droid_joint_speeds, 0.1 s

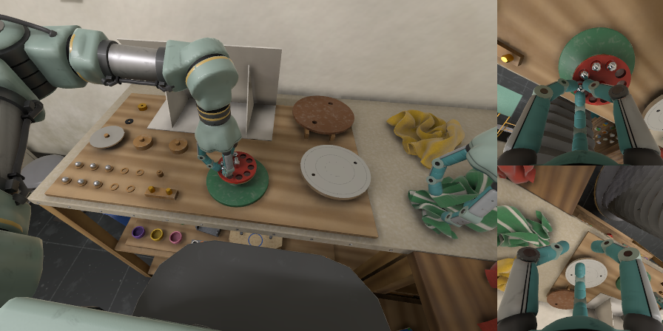R joints 103 65 -75 133 -116 133 113, 325 -294 1047, 0 0 -100, 0 100 0, 40, tips 0 -28 146, 24 14 147, -24 14 147. L joints 102 33 -99 117 -113 100 28, 424 118 951, 0 0 -100, 91 -41 0, 11, tips 0 14 147, 10 -6 146, -12 -7 147. Torso joints 327. Base. Head 8 50. Camera 102 10 1357, 63 9 -77, 14 -99 0

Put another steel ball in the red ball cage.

[0.00, 0.00, 0.00, 0.00, 0.00, 0.00, 0.00, 0.72, 0.000, 0.000, 0.000, 0.000, 0.000, 0.000, 0.000, 0.000, 0.000, 0.00, 0.02, 0.00, 0.01, 0.00, 0.00, -0.01, 1.00, 0.000, 0.000, 0.000, 0.000, 0.000, 0.000, 0.000, 0.000, 0.000, 0.000, 0.000, 0.000, 0.00, 0.00, 0.00]
